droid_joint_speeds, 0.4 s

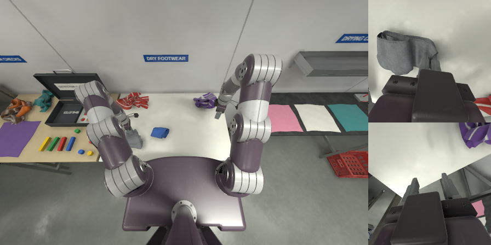R joints 5 50 -12 113 0 28 -75, 470 -226 1013, 1 0 -100, 94 -35 1, 60. L joints 30 70 -3 95 -2 29 81, 397 388 875, -16 -7 -98, 94 31 -17, 8. Torso joints 831. Base. Head 0 60. Camera 10 0 1690, 50 0 -87, 0 -100 0

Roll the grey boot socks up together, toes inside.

[0.00, 0.00, 0.00, 0.01, 0.00, 0.00, -0.01, 0.36, -0.02, -0.27, 0.01, 0.20, 0.05, -0.14, -0.11, 0.91, 0.000, 0.000, 0.000, 0.000, 0.00, 0.00]
